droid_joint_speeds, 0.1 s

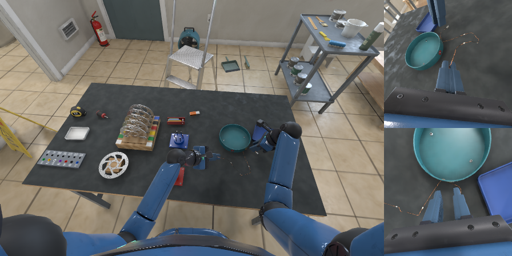R joints 20 15 93 22 -100 110, 544 -296 867, 22 31 -93, 82 -57 0, 24. L joints -25 -2 104 39 -60 95, 466 -98 899, 34 -76 -55, -86 -2 -50, 2. Torso joints 695. Base. Camera 104 2 1611, 59 2 -81, 4 -100 0

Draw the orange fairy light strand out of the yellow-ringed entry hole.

[0.00, 0.00, 0.00, 0.00, 0.00, 0.00, 0.75, 0.00, 0.00, 0.00, 0.00, 0.00, 0.00, 1.00, 0.000, 0.000, 0.000, 0.00]
